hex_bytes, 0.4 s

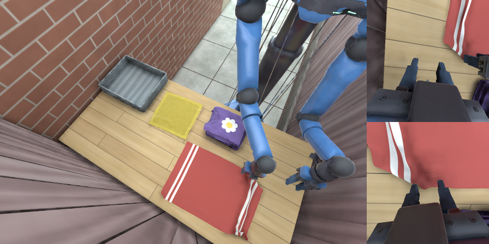R 311 938 130, -1 100 0, -95 -1 30, 40. L 479 845 63, -27 94 -20, -85 -14 51, 40. Base. Camera 977, -3 91 41, 100 3 0

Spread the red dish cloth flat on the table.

7F27EC8617FE7FF8097FA80080080080080080093C800800800
